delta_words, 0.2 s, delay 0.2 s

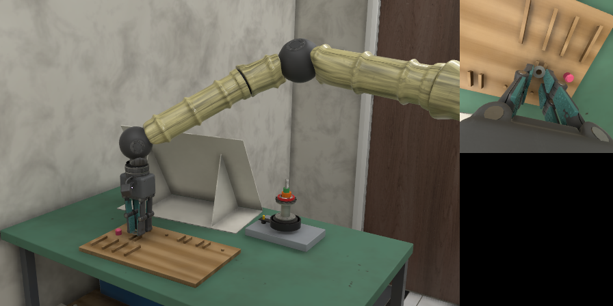R -243 568 1319, 0 100 -1, -86 0 51, 22. Base. Camera 614, 0 27 96, 100 0 0

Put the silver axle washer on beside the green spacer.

R right 59 up 41 near 15 ccw 3 close 6 B500500500
